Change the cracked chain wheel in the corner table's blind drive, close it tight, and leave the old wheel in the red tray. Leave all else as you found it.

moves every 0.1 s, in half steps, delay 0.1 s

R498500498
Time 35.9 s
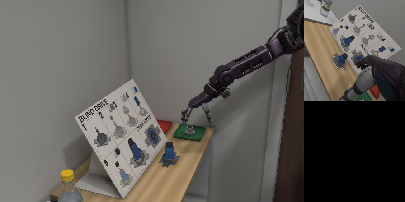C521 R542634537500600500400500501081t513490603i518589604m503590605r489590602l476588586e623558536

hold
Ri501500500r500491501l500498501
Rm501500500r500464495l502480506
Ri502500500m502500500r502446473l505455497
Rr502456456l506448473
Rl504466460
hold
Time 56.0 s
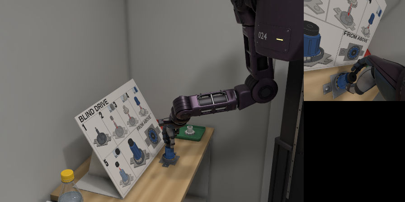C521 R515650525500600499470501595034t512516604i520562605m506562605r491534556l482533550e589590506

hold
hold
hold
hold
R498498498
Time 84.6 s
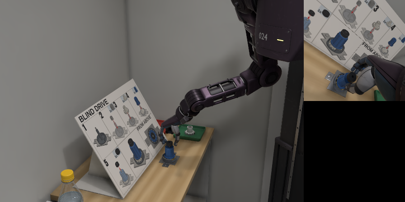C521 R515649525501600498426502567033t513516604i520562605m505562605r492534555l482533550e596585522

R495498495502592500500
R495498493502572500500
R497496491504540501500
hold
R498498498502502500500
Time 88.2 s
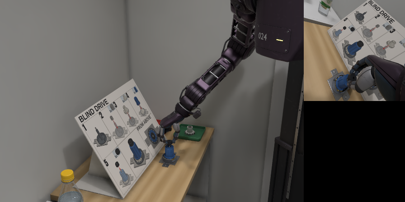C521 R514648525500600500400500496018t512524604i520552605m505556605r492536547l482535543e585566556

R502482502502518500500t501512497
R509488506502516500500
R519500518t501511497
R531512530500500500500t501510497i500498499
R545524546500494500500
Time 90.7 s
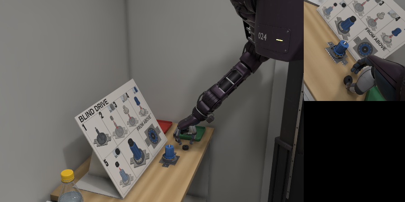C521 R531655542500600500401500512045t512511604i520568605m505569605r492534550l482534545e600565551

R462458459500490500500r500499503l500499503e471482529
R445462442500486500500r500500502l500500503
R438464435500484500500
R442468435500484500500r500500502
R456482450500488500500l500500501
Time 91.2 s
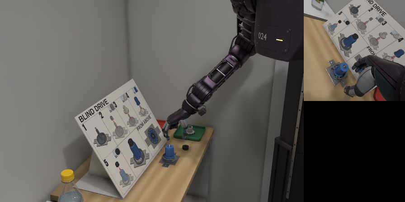C521 R517645528500600501400500499047t512510604i520569605m505569605r492534553l482533549e589563557

R469500466498492500500r500499502l501499501
R485518483
R495528493
R500522498
hold
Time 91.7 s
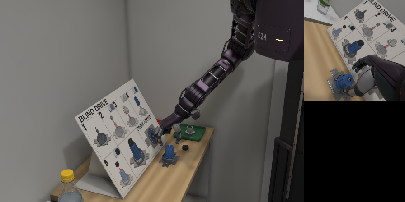C521 R514650525500600500400500497047t512510604i520569605m505569605r492533555l482533550e584567554

hold
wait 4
R500506498t500506500i500495500m500495500
R500512498502500500500
R502516498502498500500i500495500m500495500
R500518498t500504500i500495500m500495500
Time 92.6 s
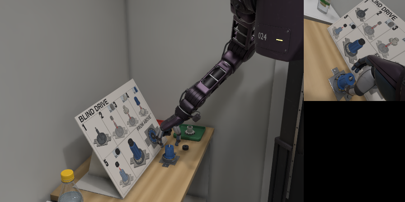C521 R515652525500600500400500496037t513515604i520564605m505565605r492533555l482533550e585569553

R498518500500498500500t500503500i500496500m500495500
R500516498500498500500t500503500i500496500m500495500
R500510498500498500500t500504500i500496500m500495500
R500504498500498500500i500501500m501500500
R500502498500498500500t500501500i500499500m500499500
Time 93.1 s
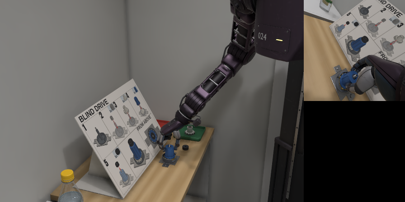C521 R515655525500600500400500494029t513518604i520559605m505560605r492533555l482533550e584570552

R500496498502496500500t500505499i500498500m500497499
R500474498502492500500t501509498i499494499m499494498r500500498l500500498
R500450498500488500500t501511498i499494499m500493498
R498434500500484500500t501511498i499493499m500493498r500500497l501500498
R499430496500484500500l501500498
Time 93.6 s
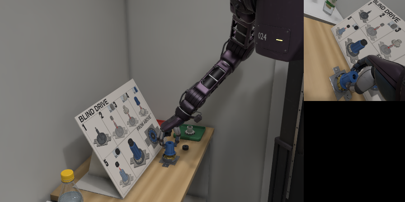C521 R515648525500600501401500487026t513520604i520558605m505559605r492533553l482533548e582563559

R499452482500490500500t500511498m500493498r500500498
R500482465r500500498l500500498e491498503
R500508443500504500500t500510498i500496499m500494499r500500498l500500498e500536474
R501528421500510500500t500508498i500497499m500495499r499500498e511566447
R501538409500512500500l500501498
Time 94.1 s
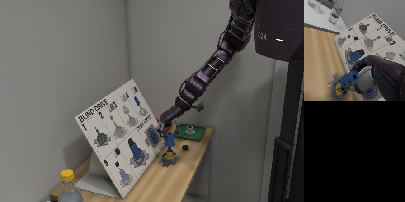C521 R515642516500600501401500483025t513520604i520557605m505558605r492533550l483533545e582566556

R501542409500510500500r500501499
R502544431500502500500r500501499
R501546458500492500500t500510498m500494498r500501499l500501499
R499544484500486500500t500511498i499496499
R499538496498484500500m499493498r500501499
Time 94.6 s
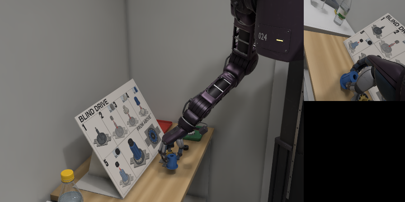C521 R515655499500600501401500483025t513520604i520557605m506558605r492534548l482534543e582579542

R500526500l500501499
R500516498500496500500
R501508496t500508498i500497499m500495498r499501499
hold
Ri500498500
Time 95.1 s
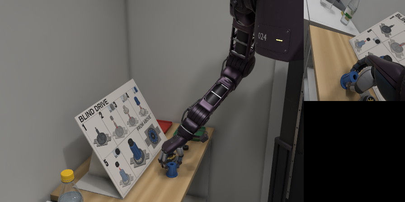C521 R515659499500600500402500478025t513519604i520557605m505558605r491535547l482535543e581579541

hold
hold
hold
R500502500
hold
hold
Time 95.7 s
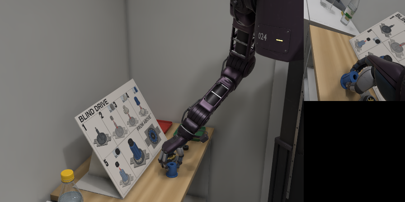C521 R515659499500600500402500479026t513520604i520557605m505558605r491536547l482535542e581579542

hold
R500500498500502500500t500504499m500497499
Rt500499500i500499500m500499500
R500500498500502498500t500498500i500502500m500502500
R500496498500502498500t500496500i500505500m500505500
R498476498500502500500t500493500i500510500m500508500r500500501l500500501
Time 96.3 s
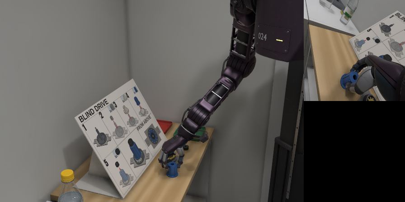C521 R516659499500600500402500480030t513517604i520559605m505560605r491536547l482535542e581579541

R498456498t500494500r500499505l500498504
R499448504t500497500i500505500r500500504l500499503
R502454514500502500500r500499503l501498505
R498466536500508500500r501498503
R498478559500512500500l501499503e501464539
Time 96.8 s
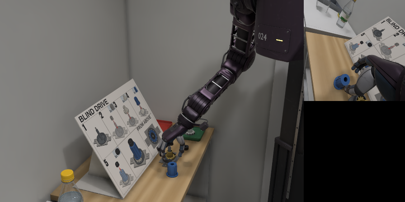C521 R515648503500600500401500483042t513512604i520567605m505567605r491534552l482533548e582574548

R499484577500514500500r500499502e505458541
R498488585500516500500r500500502l500500501
R497494575500514500500l500500501
R496502556500510500500
R499522532502506500500r500501501
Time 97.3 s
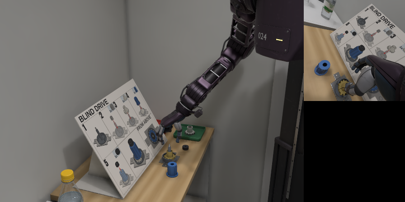C521 R515645523500600499400500495042t513512604i520567605m505567605r492533555l482533550e584565557

R500542514502504500500
R500546502
R498538498
R501522496
hold
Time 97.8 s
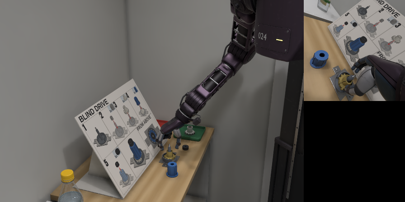C521 R515655525500600500400500497042t513512604i520567605m505567605r492534555l482533550e584570552

hold
R498500498
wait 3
R500504498t500505500i500495500m500495500
R502508498
R502512498t500505500i500495500
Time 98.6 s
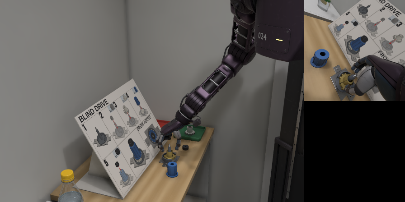C521 R515656525500600500400500497034t513516604i520563605m505563605r492534555l482533550e585571551

R500514500500498498500t500504500i500495500m500495500
R498514500t500504500i500495500m500495500
R498512500500498500500i500495500m500495500
R500508498500498500500t500504500i500494500m501495500
R500502498500496500500i500494500m501495500
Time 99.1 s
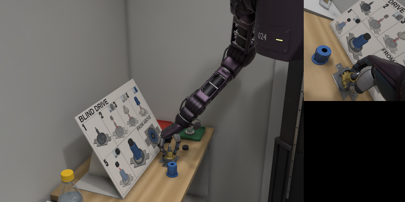C521 R515659525501600500400501495023t513520604i520556605m505557605r492534555l482533550e583572550

Rt500504500i500494500m500495500
R500496498t500504500i500499500m499500500
R500476498500504500500t500502499i499497499m500499499
R500452498500510500500t500506498i499495498m500497498r500500499l500500499
R500430498500514500500t501510497i499492498m500494498r500500497l501500498
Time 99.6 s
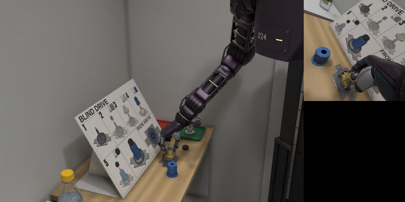C521 R515652525500600500400500499018t512522604i520553605m505554605r492534555l482533549e585569552

R500420498500516500500i499494498e513466529
R501434506502516500500t502511497i499494498l501500498e512470524
R505460521500516500500r500500498l500500498
R508480546500520500500r500500498l500500498
R514492569500526500500r500500498l500500498
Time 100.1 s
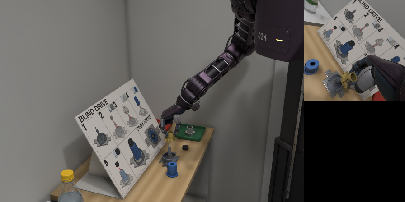C521 R516640531500600500401500513017t513523604i521552605m505553605r492534552l483533547e589562558

R520500587500530500500
R520500595500532500500r500500498l500501498
R520500599502534498500
R519502601502534498500
R509504601502530500500r499501498l500501499e498484510
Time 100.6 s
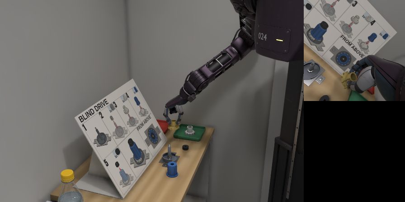C521 R522640559501600499410501544017t513523604i521552605m505553605r492534549l482534544e596557559

R497508601502526500500e481486515
R478516596502518500500e456494519
R461524587500510500500
R449528583
R446528578
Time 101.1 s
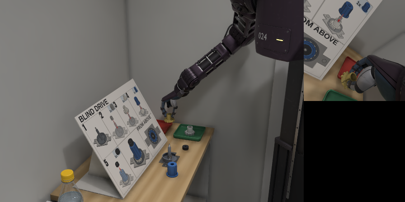C521 R515646582500600499416501554017t513523604i521552605m505553605r491534548l482534543e583555564

R454528565
R465530549
R481530527
R492526509
R500516500
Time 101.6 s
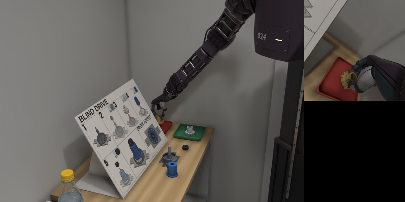C521 R507654594500600499416501554017t513523604i521552605m505553605r491534548l482534543e565559562

hold
hold
hold
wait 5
R501498494t500510498i498493498r500501499l500501499
hold
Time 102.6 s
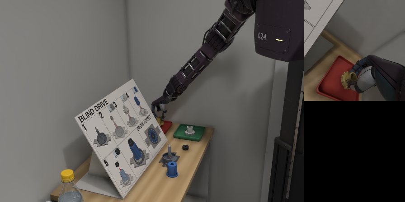C521 R507655594500600499416501554017t512523604i520552605m505553605r491535547l482535543e565560561

hold
hold
R500514498
R500526498502502500500
R499524496
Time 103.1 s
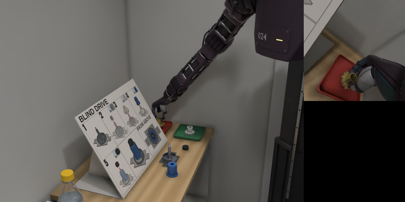C521 R507658594500600500416500555017t511523604i520552605m505553605r491535547l482535543e563563559

R501516496502500500500
Rt502511497i499494498r500501500
R501500496
hold
hold
Rt501505499i500497499m500498499
